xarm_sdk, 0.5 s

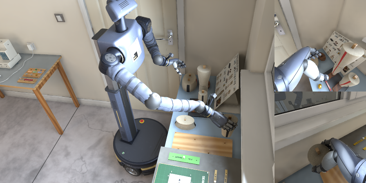R 738 -56 246, 40 58 -71, 82 -57 0, 84, tips 15 0 125, 21 100 125, 4 98 126, -12 96 122, -27 94 107. L 339 240 327, 64 0 -77, 0 -100 0, 77, tips 15 -1 125, 21 -92 126, 4 -93 126, -13 -93 122, -28 -94 108. Base. Camera 831 -1106 1477, -42 61 -68, 88 44 -15
right.set_servo_cartesian([738.4, -56.4, 245.6, -179.8, -44.8, 55.1])
right.set_gripper_position(746)
right.move_thumb(15.2, 0.1, 125.0)
right.move_index(21.1, 100.3, 125.1)
right.move_middle(3.6, 98.3, 126.2)
right.move_ring(-12.3, 95.7, 122.0)
right.move_little(-27.5, 94.5, 107.2)
left.set_servo_cartesian([338.9, 239.9, 326.8, 179.9, -39.9, 0.0])
left.set_gripper_position(677)
left.move_thumb(15.3, -0.8, 124.7)
left.move_index(21.5, -92.0, 125.5)
left.move_middle(3.6, -92.7, 125.5)
left.move_ring(-12.8, -92.6, 121.8)
left.move_little(-27.8, -93.9, 107.5)
base.move(0.0, 0.0, 0.0)

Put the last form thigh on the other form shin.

right.set_servo_cartesian([738.1, -55.1, 282.9, -179.9, -44.9, 55.1])
right.set_gripper_position(614)
right.move_thumb(17.0, 28.2, 125.0)
right.move_index(20.4, 78.3, 127.9)
right.move_middle(3.8, 90.3, 126.1)
right.move_ring(-12.3, 95.5, 122.0)
right.move_little(-27.6, 96.4, 106.9)
left.set_servo_cartesian([338.1, 240.3, 362.6, 179.9, -39.9, -0.1])
left.set_gripper_position(678)
left.move_thumb(15.3, -0.9, 124.7)
left.move_index(21.4, -92.8, 125.5)
left.move_middle(3.7, -92.8, 125.5)
left.move_ring(-12.8, -92.8, 121.8)
left.move_little(-27.7, -93.9, 107.6)
